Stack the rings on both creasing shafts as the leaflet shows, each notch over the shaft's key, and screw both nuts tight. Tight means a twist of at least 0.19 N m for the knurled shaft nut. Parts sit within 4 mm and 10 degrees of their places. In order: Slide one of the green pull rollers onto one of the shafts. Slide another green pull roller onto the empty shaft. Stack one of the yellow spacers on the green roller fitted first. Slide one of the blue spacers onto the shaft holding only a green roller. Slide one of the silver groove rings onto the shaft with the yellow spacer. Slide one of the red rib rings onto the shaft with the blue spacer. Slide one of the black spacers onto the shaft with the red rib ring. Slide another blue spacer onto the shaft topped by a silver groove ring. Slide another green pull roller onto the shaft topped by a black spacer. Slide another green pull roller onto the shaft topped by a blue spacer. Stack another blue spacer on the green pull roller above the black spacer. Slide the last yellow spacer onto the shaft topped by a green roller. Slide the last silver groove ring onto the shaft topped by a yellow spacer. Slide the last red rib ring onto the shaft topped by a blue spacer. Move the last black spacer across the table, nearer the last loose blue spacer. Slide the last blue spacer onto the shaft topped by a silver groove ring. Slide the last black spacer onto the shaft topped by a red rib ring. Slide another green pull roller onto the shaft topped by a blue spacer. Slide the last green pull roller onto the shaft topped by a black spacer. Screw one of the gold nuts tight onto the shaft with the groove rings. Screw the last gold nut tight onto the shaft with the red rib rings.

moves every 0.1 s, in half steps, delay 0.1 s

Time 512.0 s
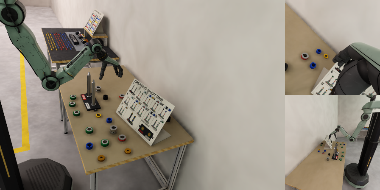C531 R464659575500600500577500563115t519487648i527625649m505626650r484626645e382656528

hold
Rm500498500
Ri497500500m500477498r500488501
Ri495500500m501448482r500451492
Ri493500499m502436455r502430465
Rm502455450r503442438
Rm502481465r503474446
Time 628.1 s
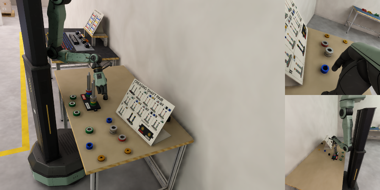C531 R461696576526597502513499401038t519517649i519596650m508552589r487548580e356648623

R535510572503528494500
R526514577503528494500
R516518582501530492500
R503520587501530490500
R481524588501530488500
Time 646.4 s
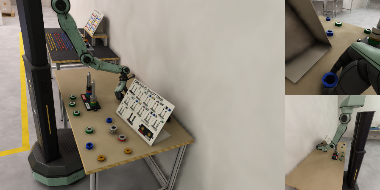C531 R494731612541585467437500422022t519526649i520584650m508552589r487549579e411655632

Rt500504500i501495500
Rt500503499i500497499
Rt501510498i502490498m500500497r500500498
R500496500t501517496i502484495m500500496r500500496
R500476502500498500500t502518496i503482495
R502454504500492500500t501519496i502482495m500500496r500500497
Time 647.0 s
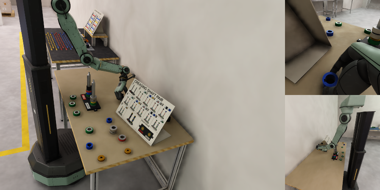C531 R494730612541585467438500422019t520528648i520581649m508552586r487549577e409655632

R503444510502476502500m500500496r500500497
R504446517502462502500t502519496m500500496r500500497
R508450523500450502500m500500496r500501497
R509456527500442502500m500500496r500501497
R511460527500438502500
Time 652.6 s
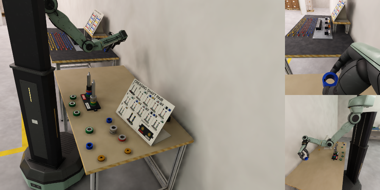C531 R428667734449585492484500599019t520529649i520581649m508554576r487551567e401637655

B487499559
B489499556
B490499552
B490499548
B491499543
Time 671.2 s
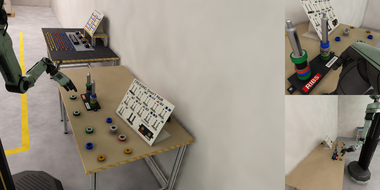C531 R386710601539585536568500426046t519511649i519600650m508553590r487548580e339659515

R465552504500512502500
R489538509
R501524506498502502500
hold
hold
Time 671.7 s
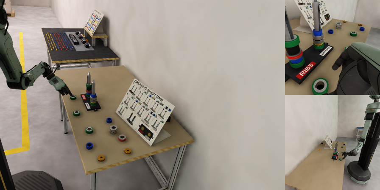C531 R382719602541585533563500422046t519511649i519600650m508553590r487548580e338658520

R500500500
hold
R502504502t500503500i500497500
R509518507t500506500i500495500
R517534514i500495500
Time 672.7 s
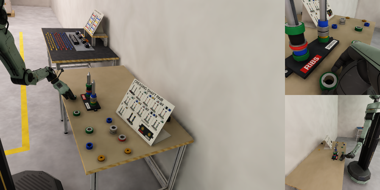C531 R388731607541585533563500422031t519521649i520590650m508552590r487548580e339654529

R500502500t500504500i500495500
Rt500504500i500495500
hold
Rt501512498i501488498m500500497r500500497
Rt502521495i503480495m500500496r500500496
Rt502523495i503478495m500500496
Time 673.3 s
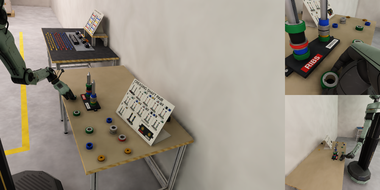C531 R388731607541585533563500422026t520524649i520586650m508553587r487548577e340654529

R500500500t502524495i504476494m500500496r500500496
R500494500m500500496
R502472500500498502500m500500496r500500497
R504452500500494502500m500500496r500501497
R514442497500484500500
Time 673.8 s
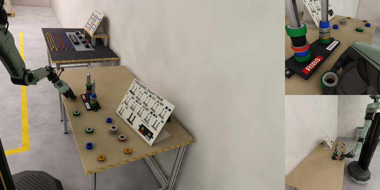C531 R388726607539586534565500424025t520525649i520586650m508553581r487549572e340656526

R525438495500474500500m500500497r500501497
R531436493500466500500m500501497r500501497
R539436494500456500500
R545438493500450500500
R545434491498452500500m500501499r499502499
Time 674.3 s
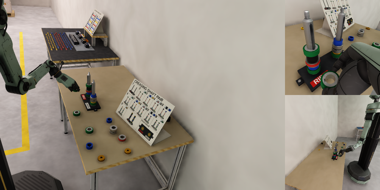C531 R396708606523587544588501452026t520525649i520586650m508554577r487550568e341661507

R545428489498454500500
R545422489498456498500
R545418489498458498500
R546418487496458500500
R548422483496458500500
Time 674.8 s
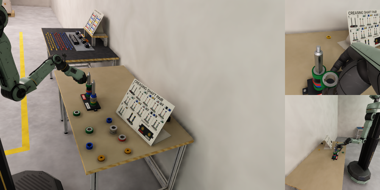C531 R408687603503588547600501492026t520525649i520586650m508554576r486552567e343662498

R548432483496456500500
R548444483498456500500
R550452481500456498500
R552460479502452498500
R552470479502450500500
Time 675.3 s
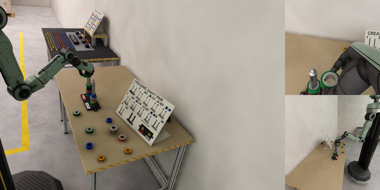C531 R421672598483589543594500535026t520525649i520586650m508554576r486552567e351661502

R556476480502446500500
R560480480502442500500
R560484480504440502500
R558490480504440504500
R554494482502442504500
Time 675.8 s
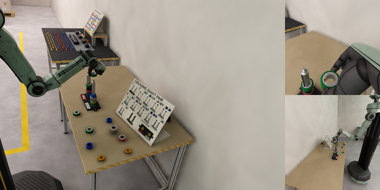C531 R436667591461587530561500579026t520525649i520586650m508554576r486552567e375654509

R548496483502446504500
R542498486502450504500
R535500488502454502500
R527504489502462502500
R515508492500472502500
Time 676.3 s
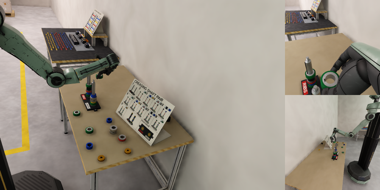C531 R447667587449585510519499598026t520525649i520586650m508554576r486552567e398639515

R502506496500484500500
R498502500500494500500
Rt503524494i502477494
hold
hold
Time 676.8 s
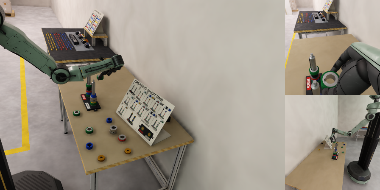C531 R447668586448585506511500599026t520525649i519586650m508554576r486552567e401636517

R476506501498500500500
R449510505
R443514506
R453516505500500498500
R474522503
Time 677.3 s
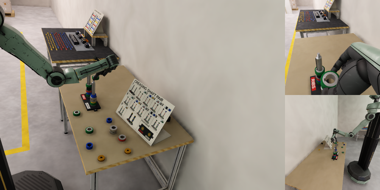C531 R436671587449586506511500599026t520525649i519586650m508554576r486552567e392643515

R492524501
R498524500500498502500
R500522500
R500520500
R498518500
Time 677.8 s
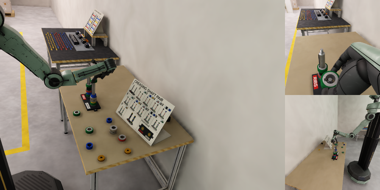C531 R435677587448585505511500599026t521525649i519586650m508554576r486552567e390644515

R498520500
R500522500t501523495
R502526500
R500536500
R500554498
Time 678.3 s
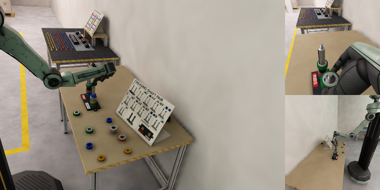C531 R435685587448585505510501599026t520525649i519586650m508554576r486552567e390645515

R500572498
R500574500
R500566498
R500544498
R500524498
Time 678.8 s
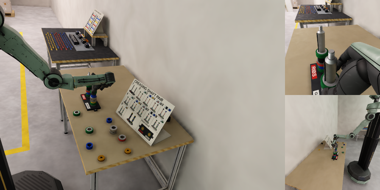C531 R435702587448585505510501599026t520525649i519586650m508554576r486552567e390645515

R500510498
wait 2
Rt500512498i502488498
R500500500t500499500i500499500
Ri500501500
hold
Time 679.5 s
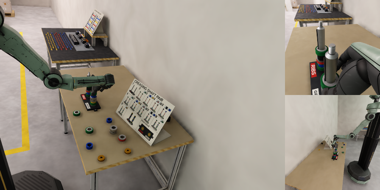C531 R435703587448585505511500599029t520523649i519588650m508554576r486552567e390645515

Rt500499500i500501500
R500498500
Rt500495500i500504500m500500501r500500501
R514494497t500493500i500508500m500499506r500498505
R537486494t499495500i500507500m500500507r500499506
R559482478500508500500i500503500m500500507r500499506
R573486455500518500500m500500506r501499506
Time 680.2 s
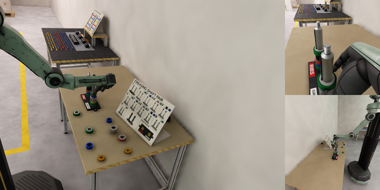C531 R440701586448585506511500599039t520517649i519596650m508554582r486551573e395641515

R574500427500528500500m500499505r501498505
R568512403500538498500m500499504r501498504
R564522392500548498500m500499503r500499502
R564524392500552500500
R564528392500552500500
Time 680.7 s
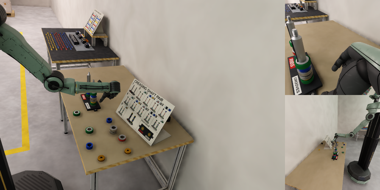C531 R460704563453585523545500589039t519516649i519596650m508553589r487548579e394646500

R563534394498552498500
R554540407498546498500
R542544422498540500500
R527546451498530500500
R510542481498518498500
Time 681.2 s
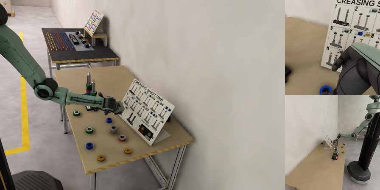C531 R476714538467585541578501562039t519516649i519596650m508552590r487548579e390649490

R500528500498508498500
R498512504
hold
hold
hold
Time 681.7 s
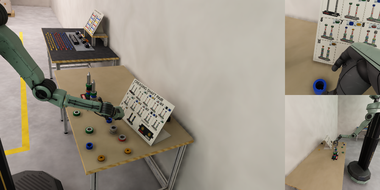C531 R476719538470586542581500558039t519516649i519596650m508552590r487548579e388650490

hold
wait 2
R498498500
hold
hold
R500504502
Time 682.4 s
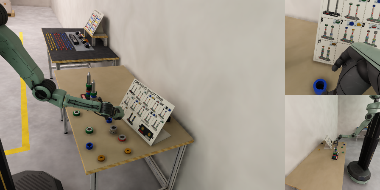C531 R476718538470586542581500558039t519516649i519596650m508552590r487548579e388650490

R493520511502500500500t500504500i500496500
R486536519t500505500i500495500
R482546522t500505500i500495500
R484546522t500504500i500495500
R486536519t500504500i500494500
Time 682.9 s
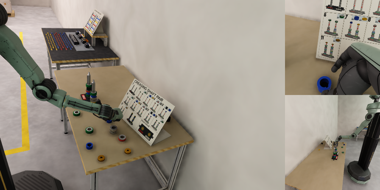C531 R473727542469585543581500558031t519521649i519591650m508552590r487548579e388650492

R491524513t500504500i500494500
R495512506t500504500i500494500
Rt500504500i500494500
Rt500505500i501494500
Rt500505500i501494500
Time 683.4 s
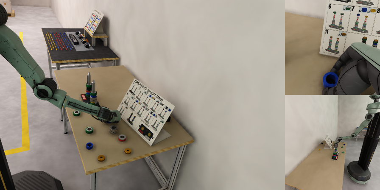C531 R471731544470585543581500558022t520526649i520583650m508552590r487548579e389649492

Rt500504499i501495499
Rt500511497i501489497m500500497r500500498
Rt501518496i502482495m500499496r500500496
Rt501514497i502487497
R500496502t501508498i501492498m500500496r500500496
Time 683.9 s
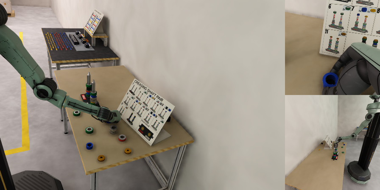C531 R471731544470585543581500558019t520528649i520580650m508552586r487548576e388649492

R498478502m500500496r500500497
R496458504500502500500m500500496r500500497
R485450510500508500500t501510499i501491498m500500496r500501497
R476448518502512500500t501512498i502489497m500500496r500501497
R467448525502514502500t501514498i502487497m500500496r500501497
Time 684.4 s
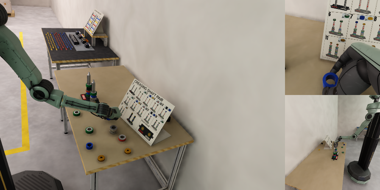C531 R469722546472585544584500554020t520527648i520580650m508552580r487549571e378655492

R458452532502518502500t501516497i502485496m500501497r500501497
R452456537504522502500t501518496i502483495r500501498
R445456541504524500500t502519496i503482495m500502499r500502499
R437452544502526500500m500501499
R429448547502528502500r500501499
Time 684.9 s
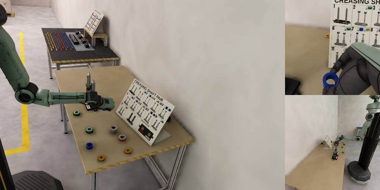C531 R457709555481584550593500536019t519528649i520580650m508554576r487551568e355661493

R425448544502528500500
R425448542500528500500
R425446540500528500500
R426444536498528502500
R430446535498526502500
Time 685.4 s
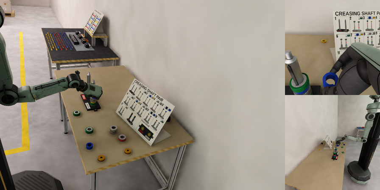C531 R437694567496585553600499509019t520528649i521580650m508554576r487552567e335663487

R436450536498524502500
R442452538498524502500
R449454543498524502500
R453456547498526502500
R456458556500528502500
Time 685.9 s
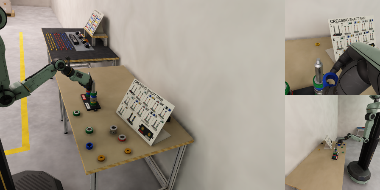C531 R421680577509586551599499484019t520528649i521580650m508554576r487552567e337663486

R460458570500530502500
R465460581500532502500
R473466584500530502500
R483472583500528502500
R493484566500520502500
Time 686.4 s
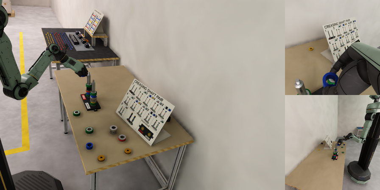C531 R412669597524585547589499455019t520528649i521580650m508554576r487552567e345660510

R499496544502510502500t503519495i502482495
R502500520502504500500
R502500504t503517496i502484496
Rt502514497i502486497
R500500500t501508498i501492498m500500499
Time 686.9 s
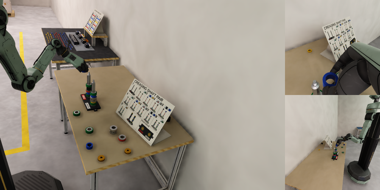C531 R412667605528585545585500448019t521528649i520580650m508554576r487552567e346658517

R502500504
R514506520498500502500t501508499
R526512539
R529516545t501509498i501491498m500500501
R524518541500502500500t500512498i501489498
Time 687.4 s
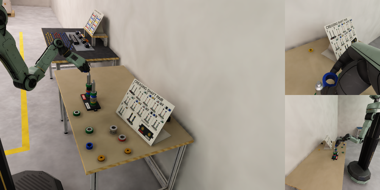C531 R416669610527585544585500448020t521527649i520581650m508554575r487552567e349656523

R514520524t501514497i502487497
R505522509t501515497i502485496
R502522500t501513497i502486496
R500522500t500508499i501492498m500500499
R500522500
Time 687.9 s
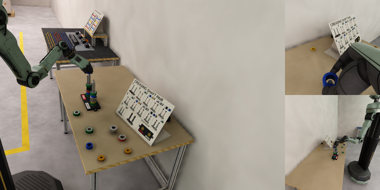C531 R419675615527586544585500447020t521528649i520580650m508554576r487552567e350655525

R498522500
R498520500
R498520500
R500526500
R500534500
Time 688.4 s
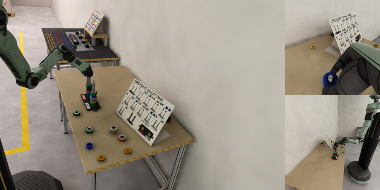C531 R419681615527585544585500447020t520528649i520581650m508554575r487552567e349656523

R500544498m500500501
R498552498
R498554498t500509498i501490498
R498548500t501511497i502488497
R498534500t501513497i502487497
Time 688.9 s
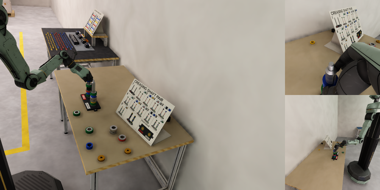C531 R419695615527585544585500447020t520528649i520581650m508554576r487552567e349657521

R498520498t501515497i502485496
Rt501516496i503483495
R500502500t501518496i503481495
hold
Rt500516497i502483496
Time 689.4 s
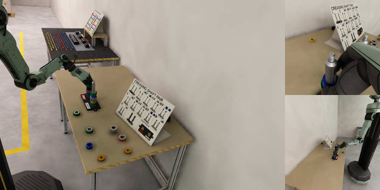C531 R419699615527585544585500447019t521529648i521581650m508554576r487552567e349657521

Rt500512498i501487497
Rt500508499i501494499
Rt499493502i499511502m500499503r500499502
Rt499476502i498532501m500499508r500498505
Rt499466500i499536500m500498509r500497509
Rt500467497i501527497m500499509r500498510
Ri501515497m500500506
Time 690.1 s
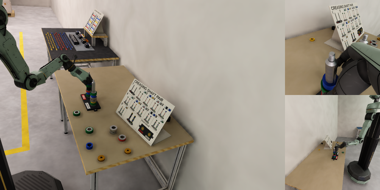C531 R418699615527586544585500447069t519496650i519617651m508552586r487548576e349657521

Rr500500504
Ri500504499
hold
R495494491t500503501i500492502
R484486476t500506501i500488502
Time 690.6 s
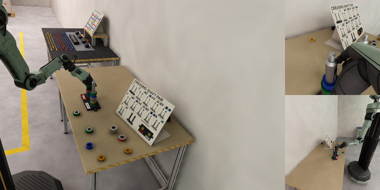C531 R418698614527586544585500447080t520488648i520623649m508552589r487548580e348657520

R472474463500502500500t500509501i500490501
R458460457500504500500t500510500i500492499
R443448466500506500500t500510500i500492500
R433436485500512500500t500510500i500491500
R432434499498514500500t500510500i500490495
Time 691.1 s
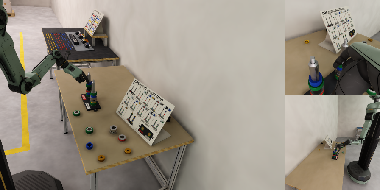C531 R405686605530585543582500443056t520503649i520606650m508552589r487548580e344659514

R439442504498512500500t500510496i500489489
R451454503500510500500t500511489i501490484
R466466500t501510484i501496491
R482480500500504502500t502508485i502497492
R494492501t501504490i501498495
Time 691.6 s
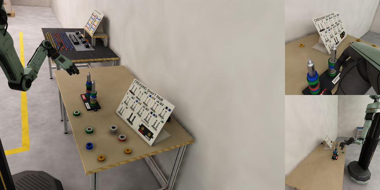C531 R394675605533585541577500436032t521521633i521592634m508552589r487548580e341658519

Rt500502498i500498499r500500499
R500500502t500505500i500495500m500500498r500500497
Rt500500501i500499500m500500501r499500500
Rt500502500i501498498m500500499r500500499 B502500499
Rt500498498i500502499m500500501r500500502 B507500494
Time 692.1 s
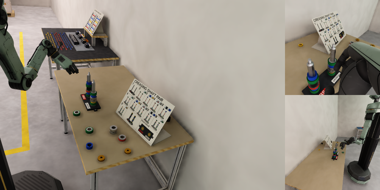C531 R394674606533585540577500436027t522524631i522588631m508552589r486548579e341658519

B514500487
Rr500500501 B523500481
B530499476
B537499470
B543499465
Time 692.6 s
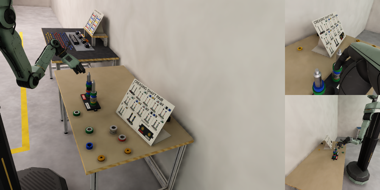C531 R411674612536585537571500430028t521523629i522589631m508552589r486548580e352658530

R502500500 B548498460
B552498455
R504502500 B556498454
B560497451
B561497449
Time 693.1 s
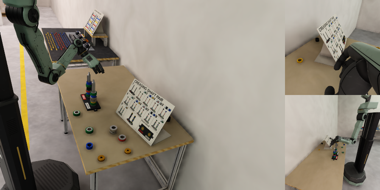C531 R450674621542585531558500419029t522523629i522589631m508552589r486548580e377658551

B562497449
B561497450
B561497450
B558497452
B555497455
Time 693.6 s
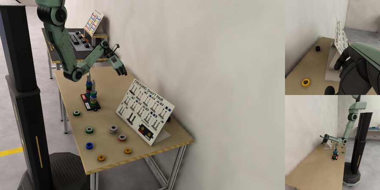C531 R496675623547585522541500409029t522523629i522589631m508552589r486548580e410658568

B551498459
B546498463
B540498466
B533499472
B526499480
